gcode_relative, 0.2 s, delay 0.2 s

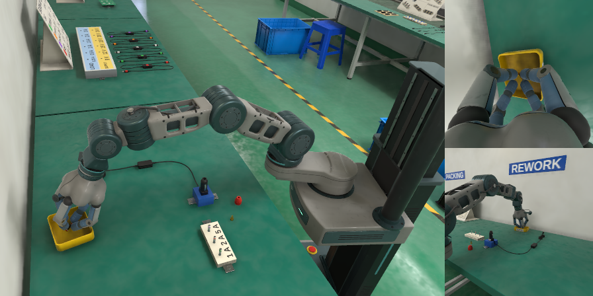R 820 167 839, 40 9 -91, -81 50 -30, 15, tips 0 -17 157, 17 0 157, 0 18 157, -17 0 157. Base. Camera 565 812 1543, -14 -80 -58, -99 11 9

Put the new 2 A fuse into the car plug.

G91 G1 X0.0 Y0.1 Z4.9 A0.0 B0.0 C0.0 S18.8
